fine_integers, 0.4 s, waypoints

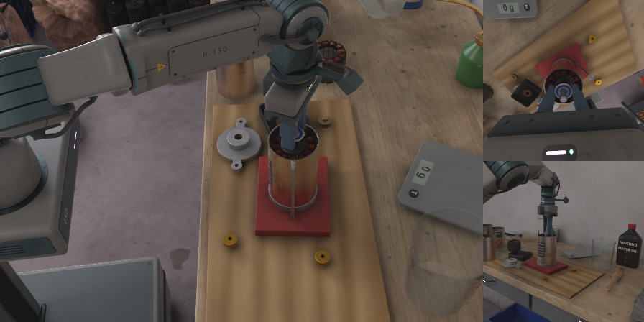R 605 -113 187, 0 0 -100, -52 -85 0, 33. Camera 502 -737 868, 2 65 -76, 99 -10 -6
60512,-11281,18722,30203,-8564,-12,3297

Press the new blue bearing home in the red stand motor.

60495,-11291,16792,30204,-8543,-45,38
